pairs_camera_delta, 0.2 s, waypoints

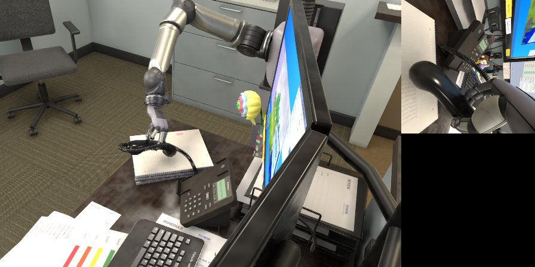R -153 32 1040, -44 85 28, 61 51 -61, 30, tips 13 17 104, 19 59 105, 5 59 105, -8 36 47. Camera 795, 6 -79 -61

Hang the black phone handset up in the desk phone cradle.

position x=-7 y=+1 z=-17 rotation rx=-4.7 ry=+1.6 rz=+5.7 grip=-15 thumb thumb_x=+4 thumb_y=+35 thumb_z=-13 index index_x=-1 index_y=-20 index_z=-7 middle middle_x=-1 middle_y=-16 middle_z=-6 ring ring_x=+0 ring_y=+0 ring_z=+0
